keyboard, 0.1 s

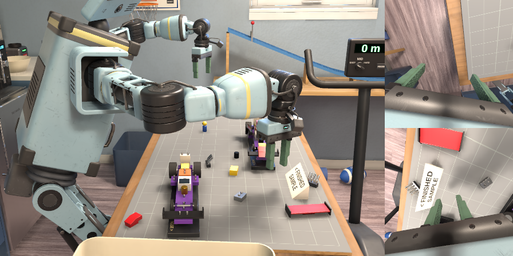R 215 445 959, -2 100 0, -88 -1 -48, 35. L 39 386 1818, 0 100 0, -48 0 -87, 110. Base. Camera 528, 0 34 94, 100 1 0

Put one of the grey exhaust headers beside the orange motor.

R> d13 f1 w1 e8
